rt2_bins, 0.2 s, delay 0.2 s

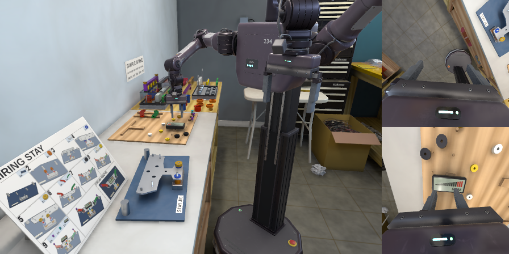R 221 -455 954, 0 0 -100, 77 -64 0, 42. L 460 303 1248, 0 0 -100, 0 -100 0, 110. Base. Camera 1055 595 1441, -61 -69 -39, -74 67 -2

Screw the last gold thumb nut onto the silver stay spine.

0 103 100 125 129 128 148 158 128 128 128 128 128 128 0 128 128 128
